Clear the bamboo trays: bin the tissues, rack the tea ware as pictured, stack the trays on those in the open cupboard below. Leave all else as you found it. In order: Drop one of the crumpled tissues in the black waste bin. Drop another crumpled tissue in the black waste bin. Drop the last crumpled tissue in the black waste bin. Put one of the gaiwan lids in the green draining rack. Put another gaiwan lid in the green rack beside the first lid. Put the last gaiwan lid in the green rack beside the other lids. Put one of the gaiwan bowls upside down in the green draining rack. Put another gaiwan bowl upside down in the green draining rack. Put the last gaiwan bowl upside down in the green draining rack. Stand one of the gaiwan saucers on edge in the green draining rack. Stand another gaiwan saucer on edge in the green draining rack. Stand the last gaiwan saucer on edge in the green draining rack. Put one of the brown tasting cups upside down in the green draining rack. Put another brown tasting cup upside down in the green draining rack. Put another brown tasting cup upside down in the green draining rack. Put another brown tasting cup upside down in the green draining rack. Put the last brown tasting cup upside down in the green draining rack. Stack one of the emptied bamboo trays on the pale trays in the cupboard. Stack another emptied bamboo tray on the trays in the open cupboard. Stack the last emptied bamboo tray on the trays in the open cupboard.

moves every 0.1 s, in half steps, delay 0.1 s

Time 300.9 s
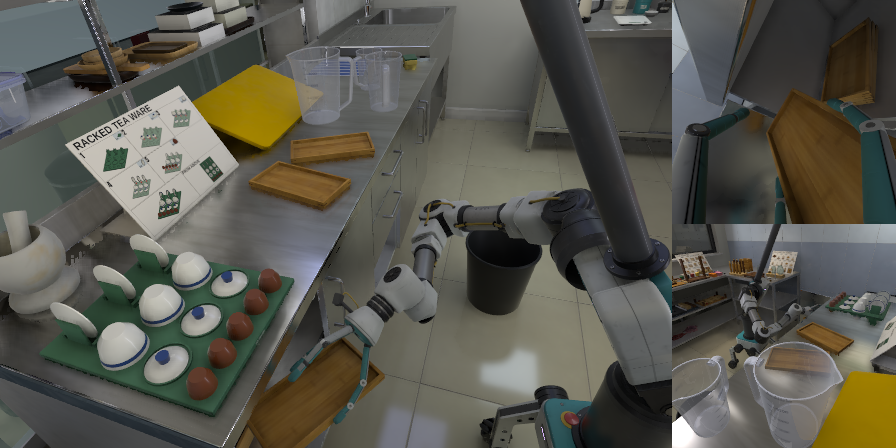C536 R466690372425535444527594521144t500433704i576536702m424536701e560680493

R402564502499578501500
R385556500499578501500
R368550500500576503500
R354542503501568501500
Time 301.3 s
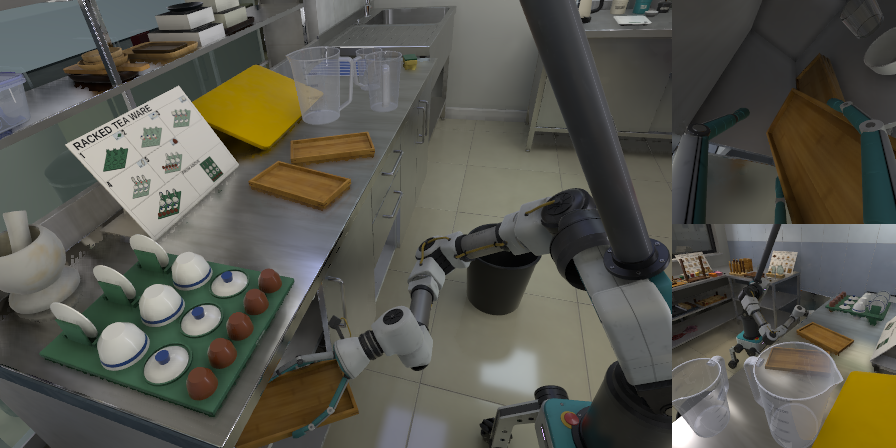C536 R449701376408534479533594507144t500433704i576536702m424536701e554697470

R346534509501558501500
R342524517500546500500
R341520524500538500500
R344514526500530500500
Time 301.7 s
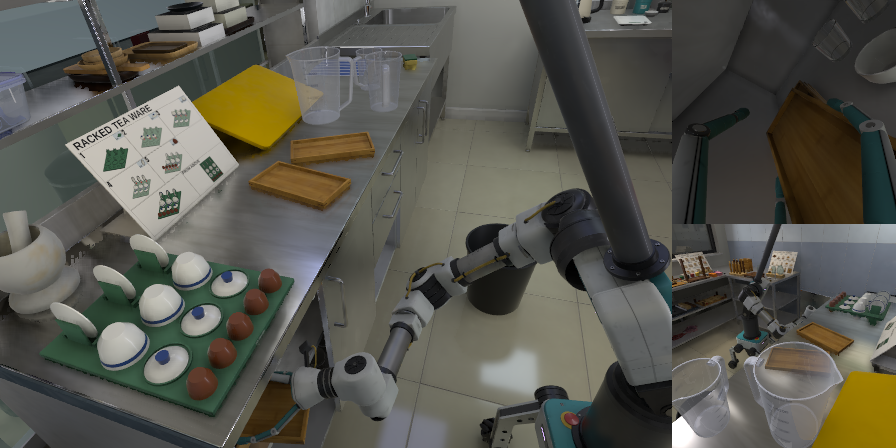C536 R424708379407534512533594496144t500433704i576536702m424536701e543698443

R355510526500522500500
R382508524500516500500
R412510521
R441514516500504500500
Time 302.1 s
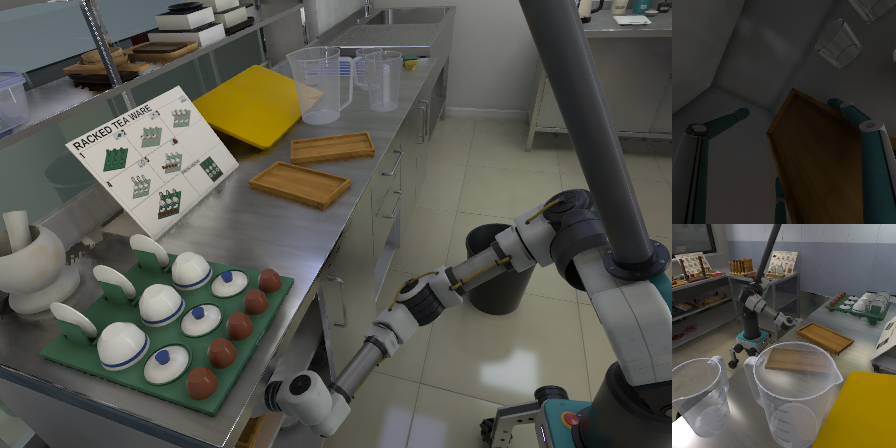C536 R399712384410534526532594491144t500433704i576536702m424536701e534688424

R461518513
R479518508
R492518503
R499512501
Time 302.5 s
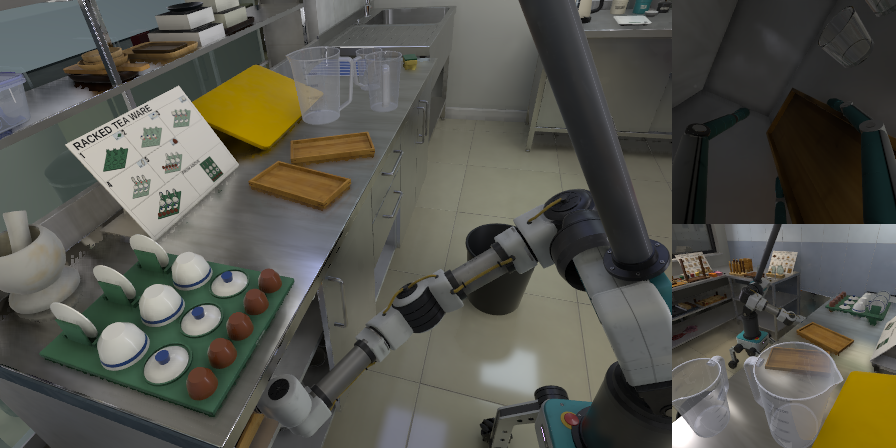C536 R391715387410534528532594490144t500433704i576536702m424536701e532683416

R501504499i475491504m525492504
R503494497t500493500i483496504m517496504
R504488498t500480498i497505501m502505501
Rt500473496i507510498m492511498
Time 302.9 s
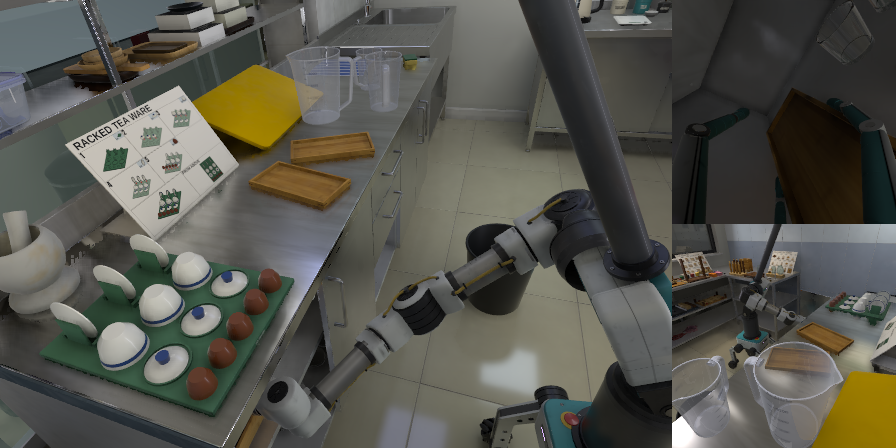C536 R390717387410534528532594490145t500431704i576535702m424535702e532683415

Rt500479496i508511498m492511498
Ri508509497m493509497
Ri502504499m498504499
Rm500501500
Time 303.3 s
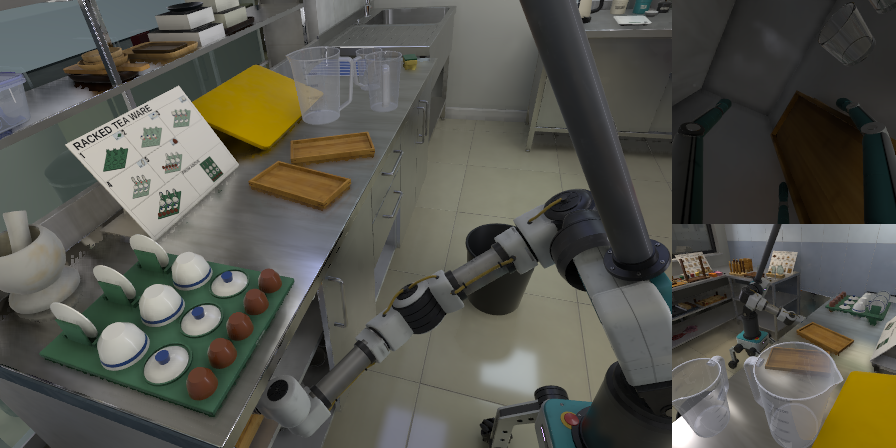C536 R390716387410534528532594490175t500404700i584548700m416548700e532683415

Rm501499501
hold
hold
R503496500m500499500
R504496501
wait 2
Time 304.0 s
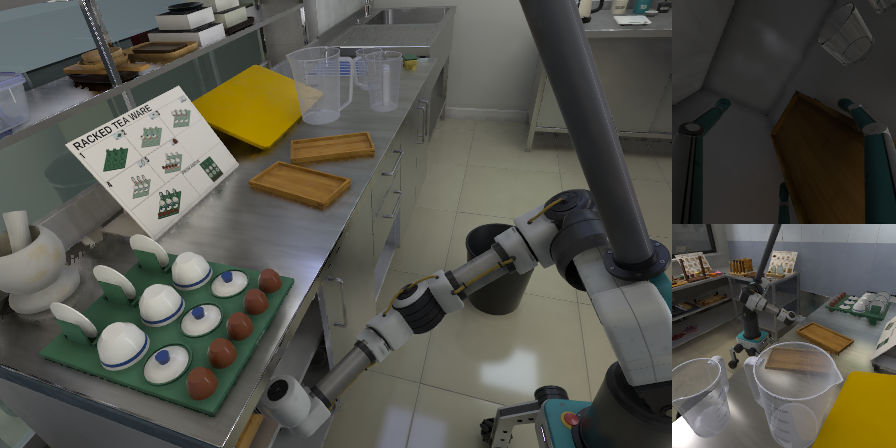C536 R390716387410534528532594490175t500403700i584549699m417548700e532683416

hold
hold
R515482495502500507500
R531468490503500511500
R552460483503498514500
